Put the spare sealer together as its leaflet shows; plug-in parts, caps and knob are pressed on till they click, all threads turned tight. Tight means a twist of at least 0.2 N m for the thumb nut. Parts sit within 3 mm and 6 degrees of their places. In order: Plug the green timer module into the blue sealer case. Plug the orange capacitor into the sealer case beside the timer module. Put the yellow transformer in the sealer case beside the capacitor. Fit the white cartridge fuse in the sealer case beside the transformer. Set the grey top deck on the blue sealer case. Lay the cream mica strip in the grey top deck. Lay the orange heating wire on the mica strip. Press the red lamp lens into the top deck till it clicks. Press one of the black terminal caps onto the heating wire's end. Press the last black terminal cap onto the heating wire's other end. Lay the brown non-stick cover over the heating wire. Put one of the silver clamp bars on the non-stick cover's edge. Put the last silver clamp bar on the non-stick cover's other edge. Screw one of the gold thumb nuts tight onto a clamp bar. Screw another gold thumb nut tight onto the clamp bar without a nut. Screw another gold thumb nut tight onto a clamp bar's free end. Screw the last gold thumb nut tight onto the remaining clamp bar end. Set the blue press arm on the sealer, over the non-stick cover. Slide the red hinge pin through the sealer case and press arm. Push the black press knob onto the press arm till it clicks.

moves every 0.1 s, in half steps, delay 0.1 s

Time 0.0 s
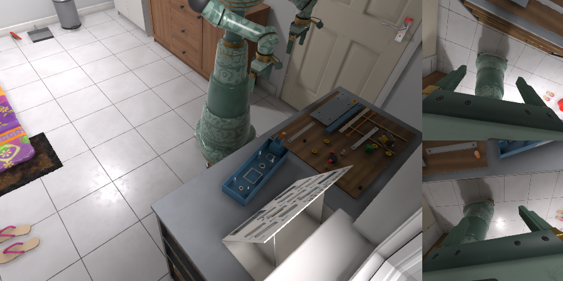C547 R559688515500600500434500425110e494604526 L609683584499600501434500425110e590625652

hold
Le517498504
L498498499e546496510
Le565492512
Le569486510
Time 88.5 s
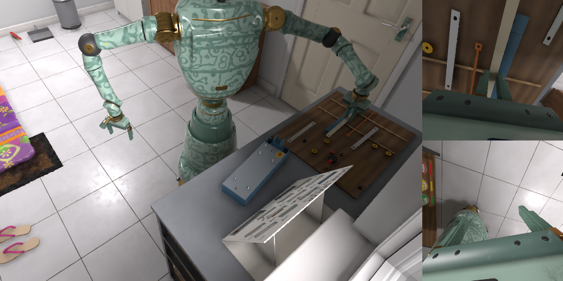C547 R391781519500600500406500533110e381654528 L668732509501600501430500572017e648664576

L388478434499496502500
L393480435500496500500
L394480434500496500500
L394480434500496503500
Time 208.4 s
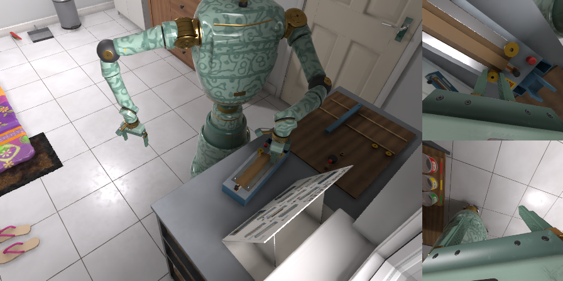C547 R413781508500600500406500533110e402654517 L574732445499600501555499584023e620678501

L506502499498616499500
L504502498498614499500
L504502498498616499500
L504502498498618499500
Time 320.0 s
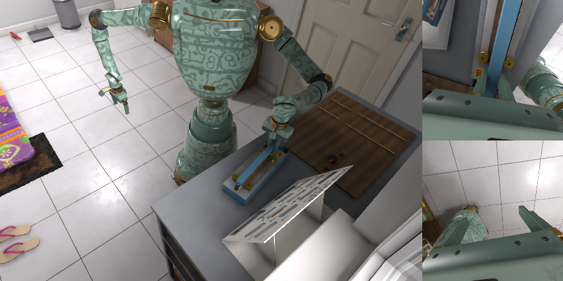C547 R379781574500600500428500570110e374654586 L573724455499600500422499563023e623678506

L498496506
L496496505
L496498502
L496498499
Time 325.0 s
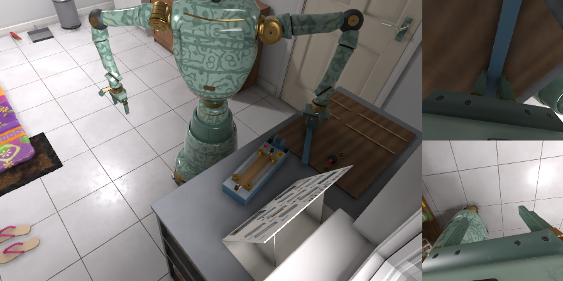C547 R379781574500600500428500570110e374654586 L628744502496599490405499530023e644625538

hold
hold
hold
hold
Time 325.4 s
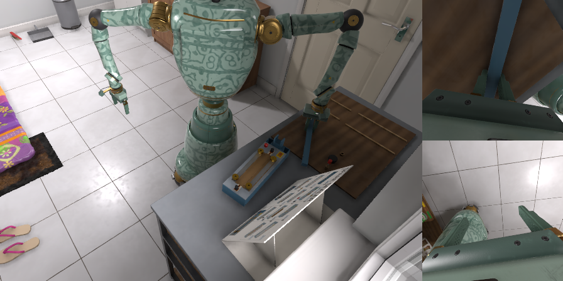C547 R379781574500600500428500570110e374654586 L628743502496599489405499530033e644625538

hold
L500492500
L500482500
L500472500
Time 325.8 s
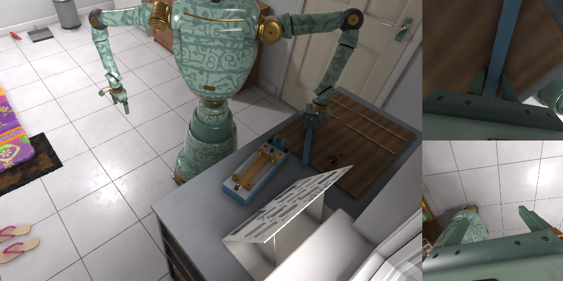C547 R379781574500600500428500570110e374654586 L628742502496599489404499530033e644623539

L500466500
L498466496500506500500
L496470492500514497500
L493476484500528497500e496488505
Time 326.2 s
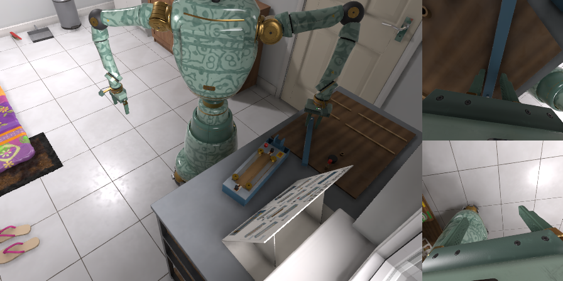C547 R379781574500600500428500570110e374654586 L628735501496599489406500534033e642617540

L492480478499540494500
L492482475499554494500
L492486475501562493500
L493490476501564493500
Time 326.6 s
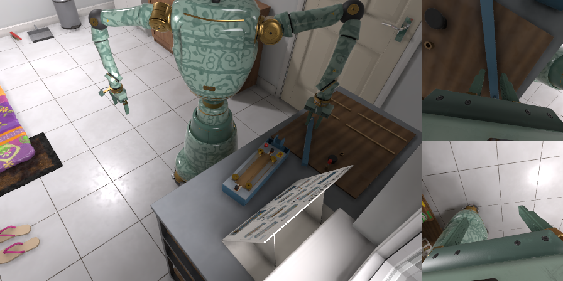C547 R379781574500600500428500570110e374654586 L626731495496600491426503567033e642616539

L493490476499564492500
L492490478498566493500
L491492480499566494500
L492492478501566493500e505518497
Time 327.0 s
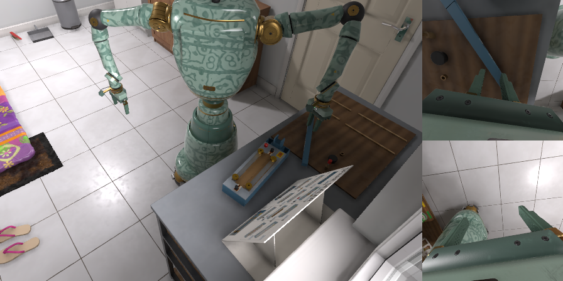C547 R379781574500600500428500570110e374654586 L624729491497600493466506594033e642618537

L494494479501564493500e505518497
L494494479501566496500e505518497
L494494479501564496500
L494494479499564494500
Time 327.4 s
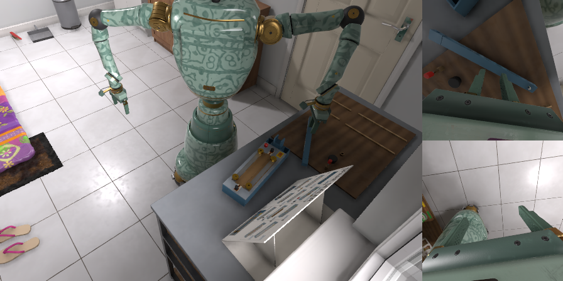C547 R379781574500600500428500570110e374654586 L623728486498600495515505599033e643622537

L494496482499564494500
L492496481501564496500
L494496479501562496500
L492496478500564497500
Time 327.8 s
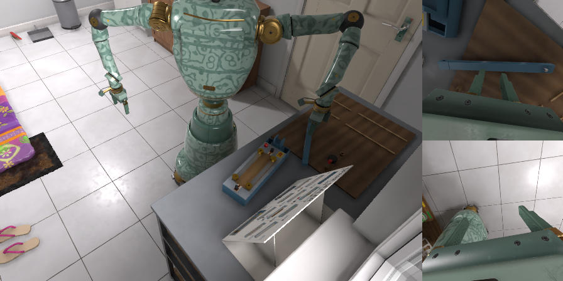C547 R379781574500600500428500570110e374654586 L621727482499600497559503581033e644626535

L492496478501568498500
L492496478503568497500
L492496478501564496500
L492498478500562497500
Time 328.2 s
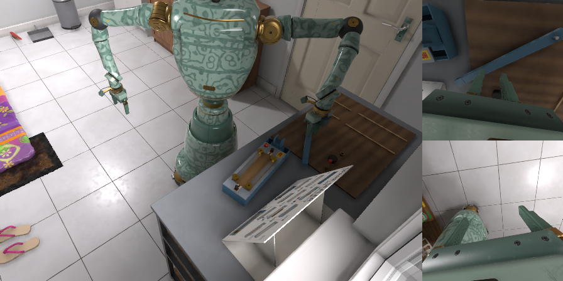C547 R379781574500600500428500570110e374654586 L620726477499600499591501542033e645632533

L493498476501564498500
L493498474503564497500
L490500471503564497500
L490504471501556498500
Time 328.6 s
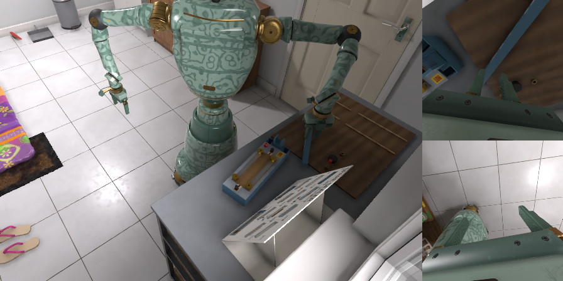C547 R379781574500600500428500570110e374654586 L618726471500600501600500495033e645640530

L490506474500548500500
L492510478500532500500
L494516479500516500500
L496516486
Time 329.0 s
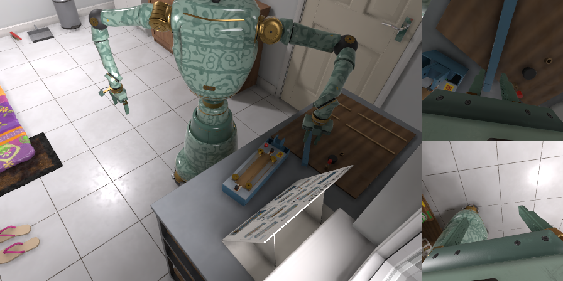C547 R379781574500600500428500570110e374654586 L616729466500600501595501470033e644649527

hold
L500500500500500500500
hold
hold
L500508500
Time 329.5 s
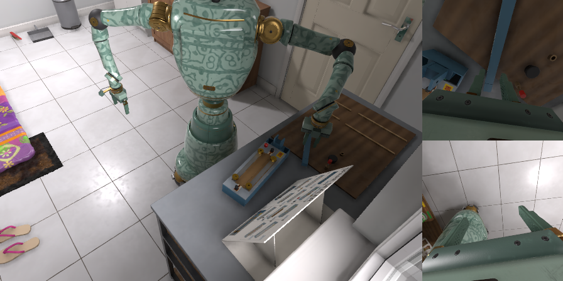C547 R379781574500600500428500570110e374654586 L616730465500600501595501469033e643650527

L500520500
L500538500498498499500
L500554500
L500550503
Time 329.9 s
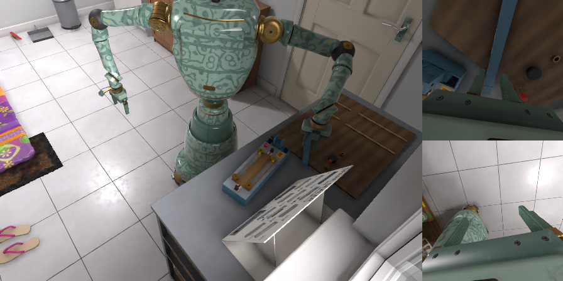C547 R379781574500600500428500570110e374654586 L616736465500600501595500470033e642655526

L499534502
L500516500
L500506500
hold
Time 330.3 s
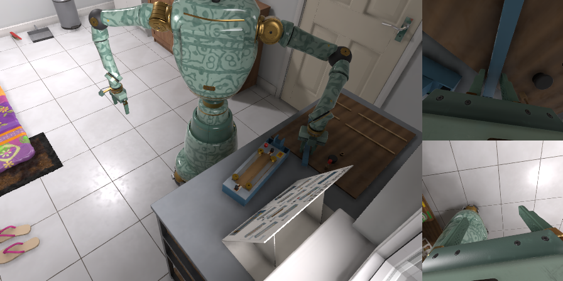C547 R379781574500600500428500570110e374654586 L616742465500600501595500470033e642658526

L500500500500500500466
L500498500
hold
hold
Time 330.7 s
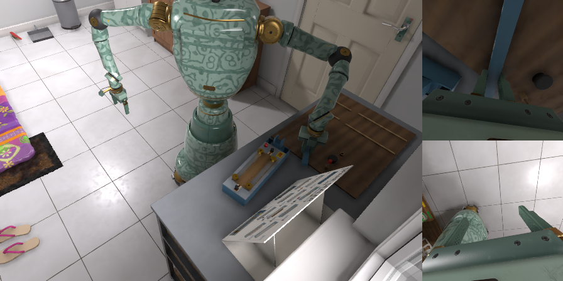C547 R379781574500600500428500570110e374654586 L616743465500600501595500470023e642658526

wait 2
L500486500
L500474500
L502462501
L502454501
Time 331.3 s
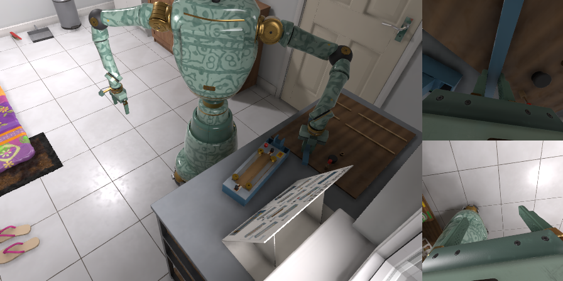C547 R379781574500600500428500570110e374654586 L616739465500600500595500470023e642655526

L499460502
L499474502
L500488500
hold
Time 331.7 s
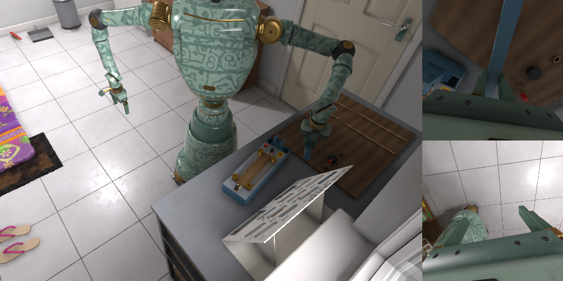C547 R379781574500600500428500570110e374654586 L616732465500600500595500470023e643651527

L500498500501500498500
hold
L500498503
L500498503
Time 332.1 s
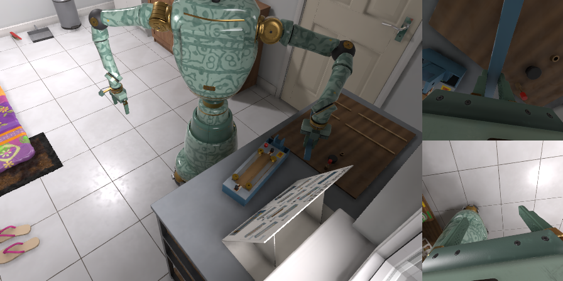C547 R379781574500600500428500570110e374654586 L616732465501600500595499470023e643652527

B501499501
L500498500503500500500 B503497504
L500498500 B508494511
B514490519
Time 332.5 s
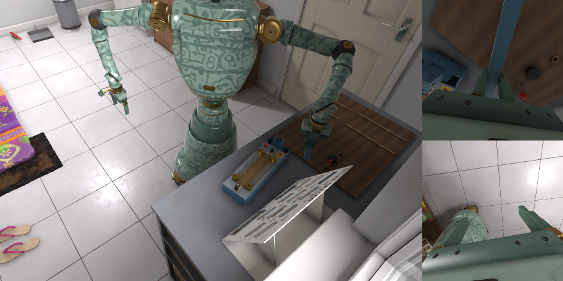C547 R378781572500600500428500569110e372654583 L616732465501600501596500471023e642652527

B520486526
B525482533
B529479538
B532477542
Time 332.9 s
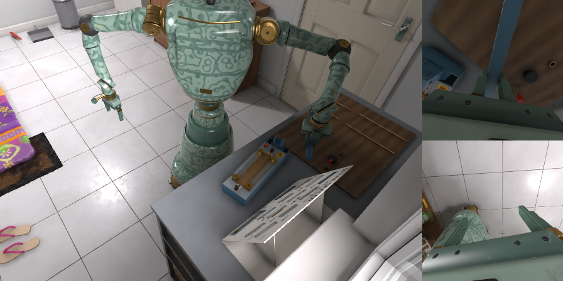C547 R371781552500600500422500563110e363654561 L617732466501600501598500479023e637652531

B534476544
B534476544
B533477543
B531478541
